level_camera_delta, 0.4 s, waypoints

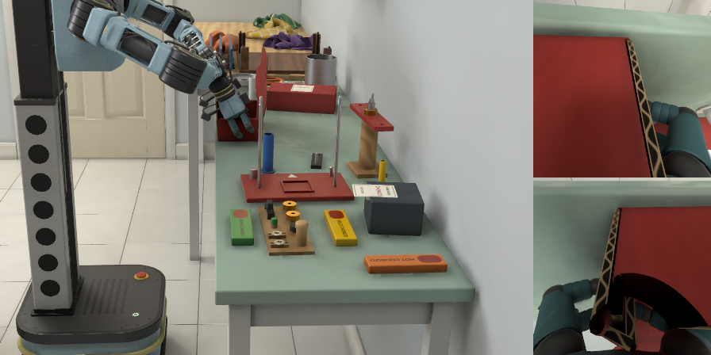R -35 633 2014, 48 88 0, -7 4 100, 3, tips 19 -8 107, 19 11 105, -19 11 107, -19 -8 107. L -54 635 2229, 55 83 13, -13 -7 99, 3, tips 19 7 108, 19 -12 105, -19 -12 107, -19 7 108. Base. Camera 644, 1 35 94, 100 -2 0

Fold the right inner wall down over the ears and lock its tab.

R500509498496503485497t500503497i500496496m500491494r500508494 L501508501501499494497t500489490i500512489m500516487r500484485 B500500500
